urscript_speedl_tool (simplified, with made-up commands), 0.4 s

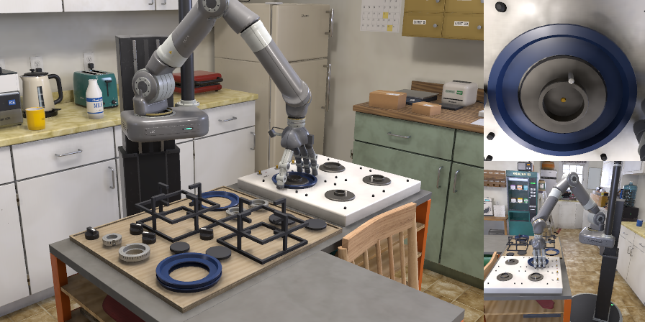R 181 583 1711, 0 100 0, 58 0 82, 152, tips 0 -93 175, 30 92 177, 0 93 176, -30 91 177. Base. Camera 645, 0 30 96, 100 0 0

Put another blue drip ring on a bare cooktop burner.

speedl(in_tool([-0.001, -0.003, -0.010, 0.00, 0.00, 0.00]), a=5)
rq_move(0)
set_thumb([0.000, 0.000, 0.000])
set_index([0.000, 0.000, 0.000])
set_middle([0.000, 0.000, 0.000])
set_ring([0.000, 0.000, 0.000])
set_base([0.000, 0.000, 0.000])
